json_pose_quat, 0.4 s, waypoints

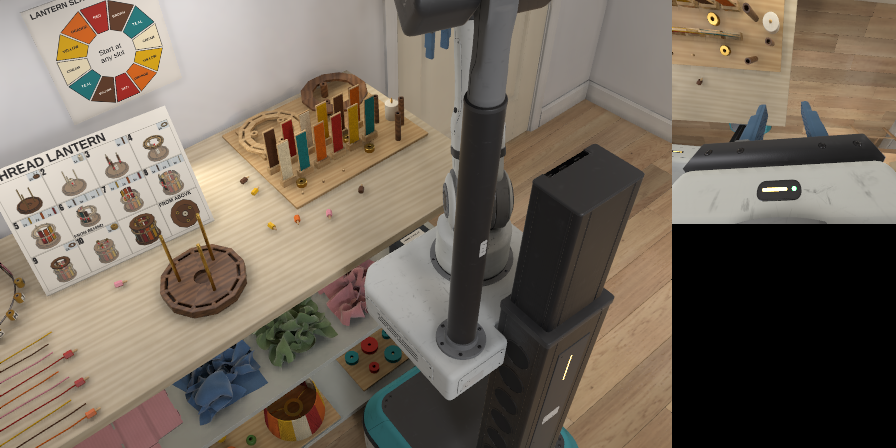R 512 -288 267, 2 1 -100, 20 -98 0, 47. Base. Camera -518 619 1092, 61 -33 -72, -56 -83 -9
{"arm": {"position": [0.512, -0.288, 0.267], "rotation": [0.002, -0.995, -0.102, -0.010], "gripper": 0.047}, "base": [0.000, 0.000, 0.000]}

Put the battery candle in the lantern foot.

{"arm": {"position": [0.608, -0.257, 0.233], "rotation": [0.005, -0.987, -0.157, -0.018]}}
